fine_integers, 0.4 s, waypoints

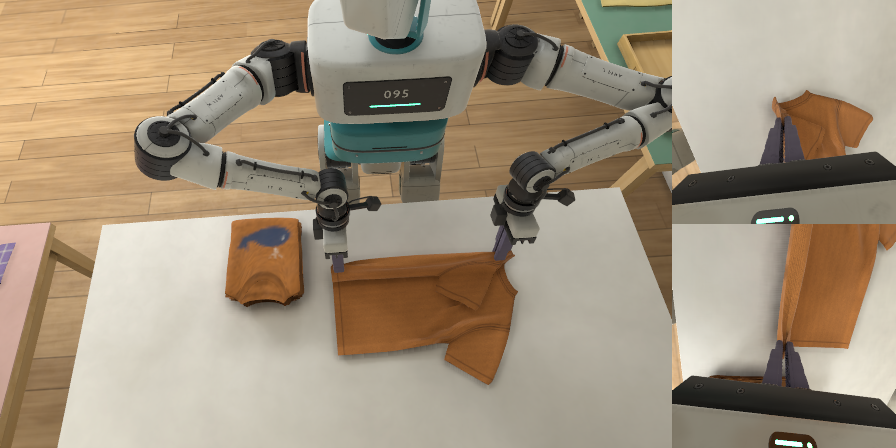R 382 -132 65, 25 1 -97, 97 4 25, 6. L 368 247 67, 26 1 -97, 97 4 26, 4. Base. Camera 716 -94 1006, -42 -4 -90, 2 100 -5
38207,-13178,6519,20473,21264,2670,617,36830,24707,6652,20404,21232,2748,404,0,0,0

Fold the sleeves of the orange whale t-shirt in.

35105,-13277,3708,20843,21622,2068,0,33750,24647,3858,20783,21675,2021,106,-6,4,2
